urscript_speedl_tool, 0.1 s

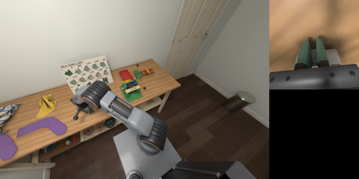R -399 722 342, -1 100 0, -100 -1 6, 13. Base. Camera 756, 0 78 63, 100 0 0

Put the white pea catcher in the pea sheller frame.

speedl(in_tool([-0.011, -0.086, -0.073, -0.01, -0.08, -0.09]), a=5)
rq_move(255)
set_base([0.000, 0.000, 0.00])
